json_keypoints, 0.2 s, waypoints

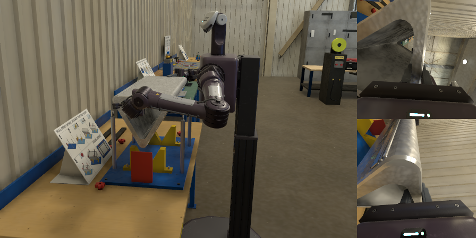R 358 -327 398, 56 83 0, 0 0 100, 22. L 371 259 397, 4 -100 0, 0 0 100, 22. Base. Camera -9 1731 715, 14 -95 -27, -99 -15 2
{"right": {"points": [291.4, -426.5, 397.7, 358.5, -327.0, 376.8, 358.5, -327.0, 418.6]}, "left": {"points": [366.5, 379.4, 396.3, 371.4, 259.6, 417.6, 371.3, 259.4, 375.9]}, "base": [0.0, 0.0, 0.000]}

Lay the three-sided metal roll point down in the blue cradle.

{"right": {"points": [293.6, -430.3, 309.0, 360.0, -330.4, 298.1, 360.0, -330.3, 318.1]}, "left": {"points": [364.9, 376.0, 307.5, 370.3, 256.1, 316.7, 370.2, 256.2, 296.7]}, "base": [-0.2, 0.2, 0.000]}
